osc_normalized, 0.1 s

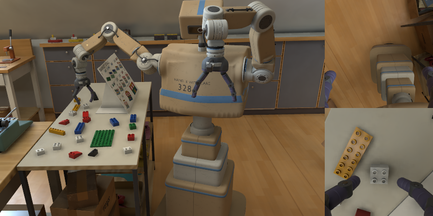R 17 -713 46, 0 0 -100, -78 62 0, 55, tips 0 -37 146, 0 35 147. L 388 129 292, 0 0 -100, 0 -100 0, 126, tips 0 75 146, 0 -74 147. Base. Camera 1410 325 666, -86 -34 -38, -35 94 -3

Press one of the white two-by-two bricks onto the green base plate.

[0.002, -0.001, 0.020, 0.000, 0.000, 0.000, 0.12, 0.000, 0.000, 0.000, 0.000, 0.000, 0.000, 0.000, 0.002, 0.000, 0.000, 0.000, 0.000, -1.00, 0.000, 0.000, 0.000, 0.000, 0.000, 0.000, 0.000, 0.000, 0.000]
